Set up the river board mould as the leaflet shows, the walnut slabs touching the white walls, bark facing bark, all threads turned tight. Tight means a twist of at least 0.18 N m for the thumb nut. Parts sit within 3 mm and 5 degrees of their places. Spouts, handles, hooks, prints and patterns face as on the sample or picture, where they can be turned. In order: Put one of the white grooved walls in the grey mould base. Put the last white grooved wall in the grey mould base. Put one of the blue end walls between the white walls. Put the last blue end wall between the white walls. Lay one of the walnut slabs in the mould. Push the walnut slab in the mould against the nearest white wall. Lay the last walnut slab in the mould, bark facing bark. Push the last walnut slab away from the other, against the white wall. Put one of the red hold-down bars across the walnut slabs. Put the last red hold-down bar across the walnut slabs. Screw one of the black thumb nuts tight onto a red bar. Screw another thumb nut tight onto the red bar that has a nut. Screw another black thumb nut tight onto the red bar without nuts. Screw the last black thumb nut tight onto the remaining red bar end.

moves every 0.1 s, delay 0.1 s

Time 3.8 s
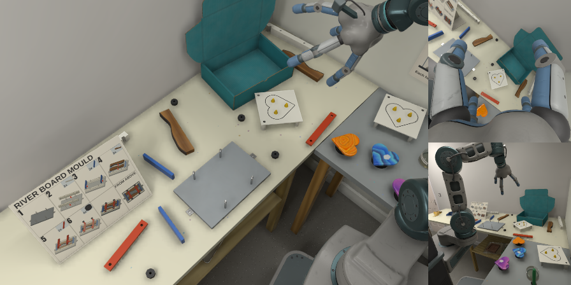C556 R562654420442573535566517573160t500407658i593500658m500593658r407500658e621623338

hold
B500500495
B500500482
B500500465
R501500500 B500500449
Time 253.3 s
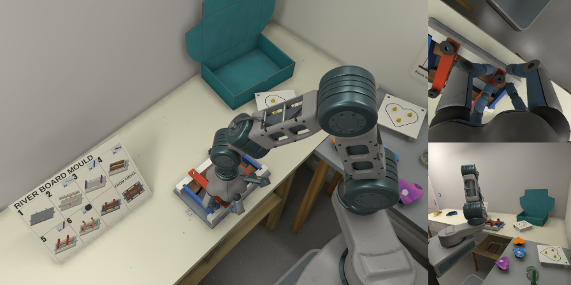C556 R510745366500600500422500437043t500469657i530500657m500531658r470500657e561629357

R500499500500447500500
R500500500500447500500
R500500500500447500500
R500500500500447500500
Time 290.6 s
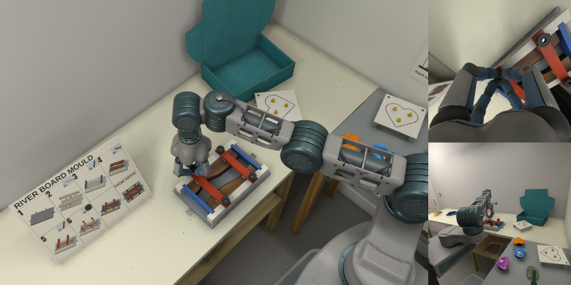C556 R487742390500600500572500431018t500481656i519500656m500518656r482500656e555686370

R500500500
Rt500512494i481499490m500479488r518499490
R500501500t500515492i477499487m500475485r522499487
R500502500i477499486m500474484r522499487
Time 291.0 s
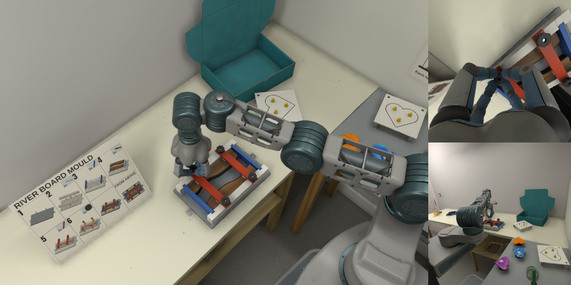C556 R487742389500600500573500432018t500481656i519500656m500518656r482500656e555686370

R500504500r523499487
R500505500i477499487r522499487
R500505500
R500505500
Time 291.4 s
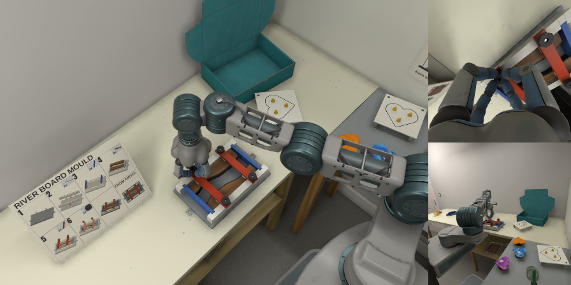C556 R487743389500600500573500432017t500481655i519500655m500518656r482500655e555687370

R500506500
R500507501
R500503501
R500500501
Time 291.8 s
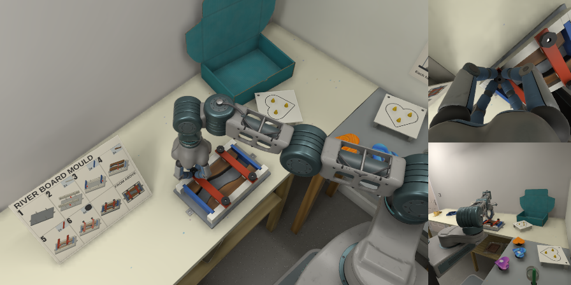C556 R487745389500600500573500432017t500481655i518500655m500518656r482500655e555689370

hold
hold
hold
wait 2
R500500501500522500500i477499486m499474483r522499486
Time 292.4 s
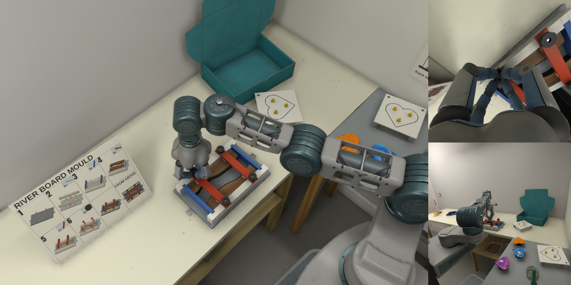C556 R487745389500600500573500432017t500481655i518500656m500518656r482500655e555689370

R500500501500545500500i477499486m499474483r522499486
R500500501500555500500i477499487m499474483r522499487
R500500501500555500500i477499487m499474483r522499487
R500500501500555500500i477499486m499474483r522499487
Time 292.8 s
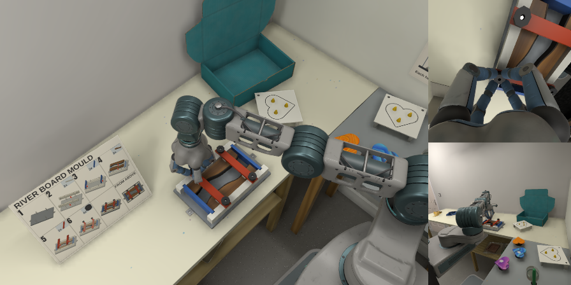C556 R487745389500600500519500402017t500481655i518500656m500518655r482500655e555687368

R500501501500555500500i477499486m499474483r522499487
R501501501500555500500i477499486m499474483r522499487
R501501501500555500500i477499486m499474483r522499487
R501501501500555500500i477499487m499474483r522499487
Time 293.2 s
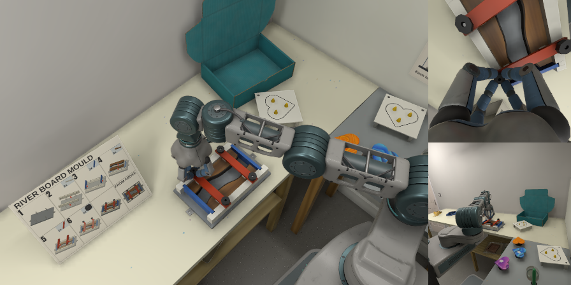C556 R487745389500600500442500418017t500481655i518500655m500518655r482500655e556685367

R501501501499555500500i477499487m499474483r522499487
R501501501499555500500i477499486m499474483r522498487
R501501501499555500500i477498486m499474483r522498487
R501501500499555500500i477498486m499474483r522498487
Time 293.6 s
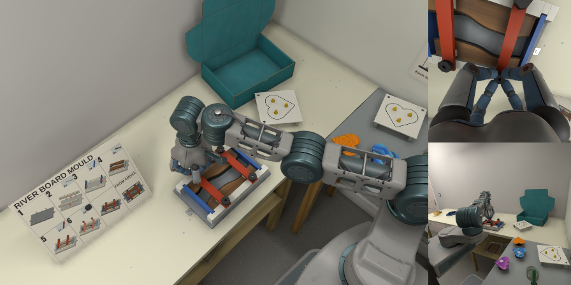C556 R487745389500600500403500476017t500481655i519500656m500518655r482500655e555690366

R501501500500555499500i477498486m499474483r522498487
R501501500500554499500i477498486m499474483r522498487
R501501500500554499500i477498486m499474483r522498487e503499503
R501501500500555499500i477498486m499474483r522498487
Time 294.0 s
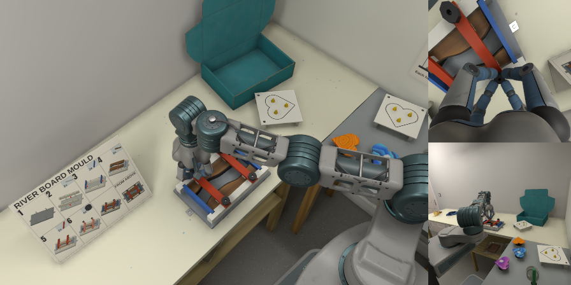C556 R487745389500600500422500562017t500481655i518500655m500517655r482500655e553690364

R501500500500556500500i477498487m499474484r522498488
R500501500500556500500i477498486m499474483r521498487
R500501500500555500500i477498486m499474483r522498487e503501503
R500501500500554500500i477498486m499474483r522498487
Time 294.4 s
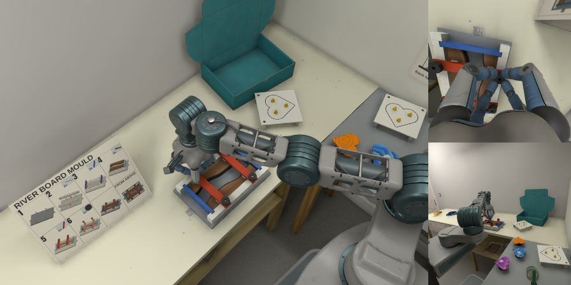C556 R487745389500600500492500600017t500481655i518500655m500517655r482500655e552690363

R500500500500556500500i478498487m499474483r522498487
R500501500500556500500i477498487m499474484r522498488
R500501500500554500500i478498487m499474483r522498487e503500502
R500500500500554500500i478498487m499474483r522498487
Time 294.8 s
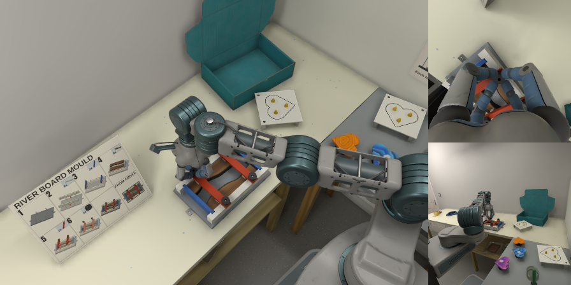C556 R487745389500600500560501580017t500481655i518500655m500517655r482500655e552690363

R500500500500555500500i478498487m499474483r522498487e507502507
R500501500500555500500i478498487m499474483r522498487
R499500501500554500500i478498487m499474483r522498487
R497500503500537500500i478498487m499474483r522498487
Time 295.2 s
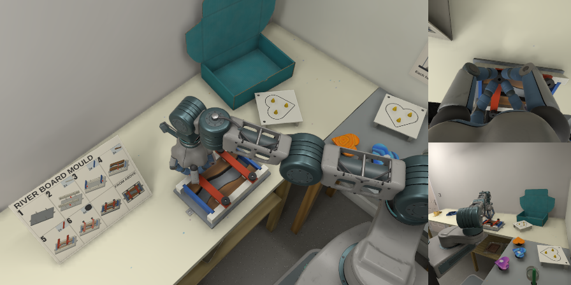C556 R487746389500600500600500503017t500481655i518500655m500517655r482500655e554690365

R498500502501518500500i478498487m499474483r522498487e503497504
R500500501501509501500i478498487m499473483r522498487
R500500501500508501500i478498487m499473483r522498487
R500500501500508500500i478498487m498473483r522498487e500505503
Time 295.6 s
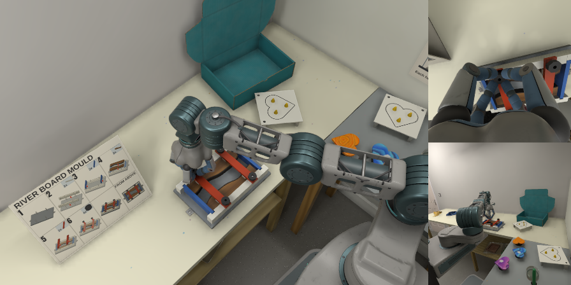C556 R487746389500600500597500475017t500481655i518500655m500518655r482500655e554690365

R500501501500507500500i478498487m498473483r522498487
R500500501500507500500i478498487m498473483r522498487
R500500501500508500500i478498487m498473483r522498487
R500500501500508500500i478498487m498473483r522498487
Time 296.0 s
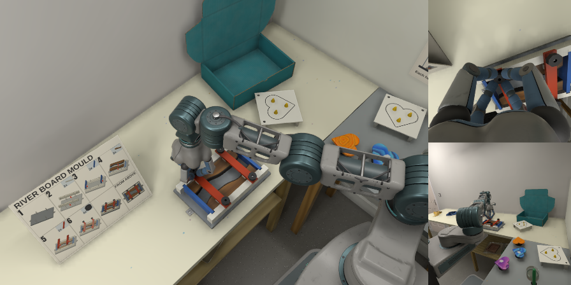C556 R487746389500600500593500463017t500481655i518500655m500518655r482500655e554691365

R500500501500507500500i478498487m498473483r522498487
R500500501500507500500i478498487m498473483r522498487
R500500501500508500500i478498487m498473483r522498487
R500500501501514500500t500510495i485498492m499482489r515498492
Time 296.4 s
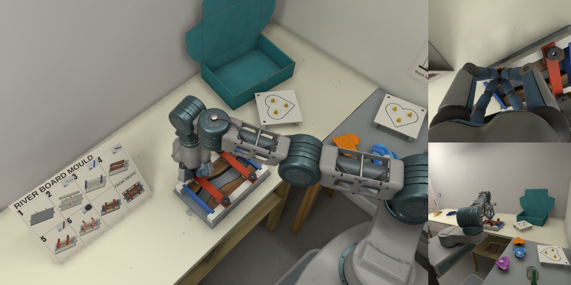C556 R487746389500600499587500450017t500481655i518500655m500518655r482500655e553691365

R500501501501530500500t500502499i496500498m500496498r504500498
R500501501500539500500t500498500i502500500m500502500r498500500
R500501501500527499500t500497500i504500500m500503500r497500500
Rt500493500i507500500m500507500r493500500
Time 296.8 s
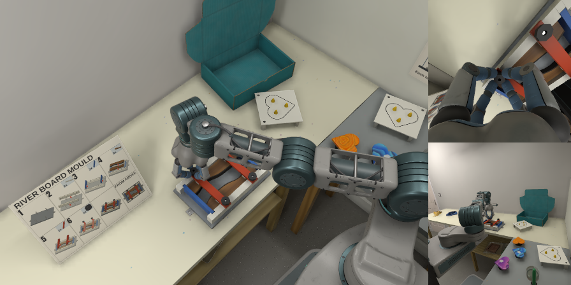C556 R487746389499600499558500419021t500480656i520500656m500520656r480500656e549691363

Rt500491501i509500501m500510501r490500501
hold
Rt500492501i508500501m500509501r491500501
R500499499500500500500t500495501i506500501m500506501
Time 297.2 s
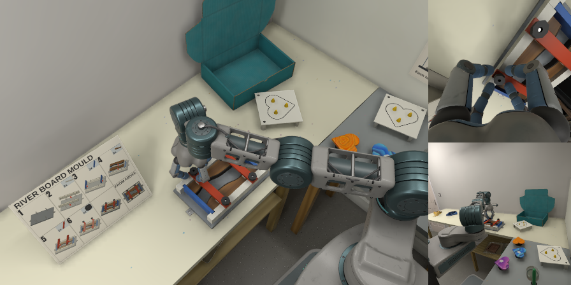C556 R487746390500600500556500417038t500471656i528500656m500528656r471500656e548690362

R500499500500501500500t500496501
R500500500
hold
hold
